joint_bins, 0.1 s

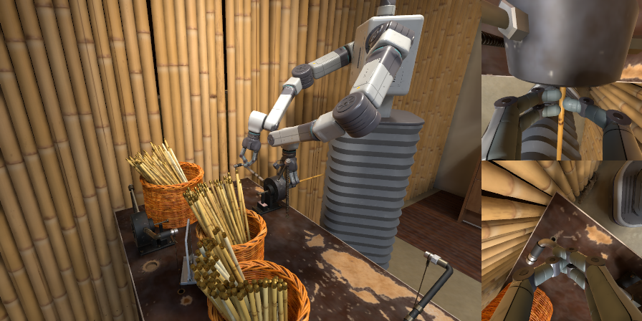R joints 67 -12 -117 54 68 -58 -92, 541 127 130, 22 -2 -98, -97 11 -22, 0, tips 0 4 139, 12 -5 142, -12 -5 142. L joints 26 51 -65 99 -132 69 2, 330 231 83, 0 0 -100, 70 -71 0, 1, tips 0 10 129, 12 -8 130, -12 -8 130. Torso joints 467. Camera 262 1326 625, 23 -90 -36, -97 -25 -1

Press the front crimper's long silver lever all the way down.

133 132 131 138 128 123 131 1 128 144 116 128 114 120 128 114 120 127 126 128 130 125 130 135 0 128 128 128 128 128 128 128 128 128 128
